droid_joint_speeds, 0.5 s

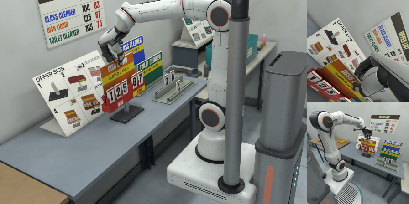R joints 3 -10 110 -37 44 -6, 603 -92 1121, 8 -36 -93, 100 -1 9, 14, tips 21 49 177, 33 85 179, 8 85 178, -14 60 86, -31 57 78. Torso joints 452. Base. Camera -358 980 1626, 52 -72 -46, -83 -55 -7

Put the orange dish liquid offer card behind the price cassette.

[0.01, -0.10, -0.21, 0.05, 0.34, -0.29, 0.80, 0.000, -0.013, 0.000, 0.002, 0.015, 0.000, 0.002, 0.014, 0.000, 0.000, -0.003, 0.010, 0.000, -0.002, 0.008, 0.000, 0.000, 0.000, 0.000]
